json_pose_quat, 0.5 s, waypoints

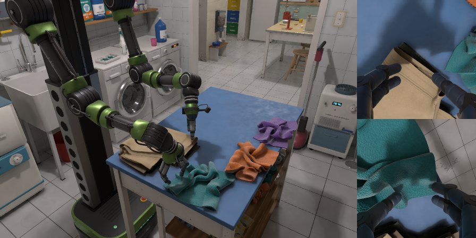R 628 -121 907, 0 -1 -100, -42 -91 1, 48, tips 0 -33 146, 12 32 146, -12 32 147. L 573 99 977, 0 0 -100, 58 -82 0, 48, tips 0 33 145, 12 -32 147, -12 -32 147. Base. Camera 1110 -744 1638, -51 70 -51, 82 57 -3
{"right": {"position": [0.628, -0.121, 0.907], "rotation": [0.005, 0.977, -0.214, 0.000], "gripper": 0.048, "thumb": [0.000, -0.033, 0.146], "index": [0.012, 0.032, 0.146], "middle": [-0.012, 0.032, 0.147]}, "left": {"position": [0.573, 0.099, 0.977], "rotation": [0.002, -0.953, -0.304, -0.001], "gripper": 0.048, "thumb": [0.000, 0.033, 0.145], "index": [0.012, -0.032, 0.147], "middle": [-0.012, -0.032, 0.147]}, "base": [0.000, 0.000, 0.000]}

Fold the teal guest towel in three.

{"right": {"position": [0.628, -0.123, 0.878], "middle": [-0.012, 0.031, 0.147]}, "left": {"position": [0.572, 0.099, 0.977], "gripper": 0.049, "thumb": [0.000, 0.034, 0.145]}}
